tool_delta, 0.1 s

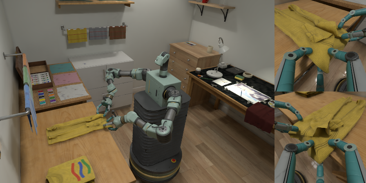R -244 1010 1325, -27 54 -80, -73 42 54, 46, tips 0 -28 147, 28 17 146, -28 16 146. L -184 1011 1206, -79 54 27, 2 -42 91, 50, tips 0 32 146, 29 -16 146, -29 -17 146. Base. Camera 1822, 2 50 86, 100 -4 0

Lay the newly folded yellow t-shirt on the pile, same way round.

R499500497500500500491t500506500i496498500m504498500 L499501497500500500492t500496500i496502500m504503500 B500500500
